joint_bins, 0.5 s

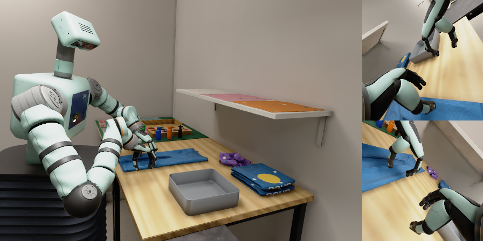R joints 39 37 -47 141 58 -115 88, 373 -62 852, 6 3 -100, 89 46 6, 39, tips 12 13 104, 17 65 105, 3 66 105. L joints 45 43 -53 142 58 -110 92, 373 67 852, 6 -3 -100, -89 46 -7, 40, tips 13 -13 104, 17 -65 105, 3 -65 105. Torso joints 201. Base. Camera 446 -955 1242, 7 97 -22, 100 -7 4

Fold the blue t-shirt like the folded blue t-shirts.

128 129 128 128 128 129 128 125 128 128 128 128 128 128 128 128 128 128 128 128 128 128 128 128 126 128 128 128 128 128 128 128 128 128 128 103 132 170
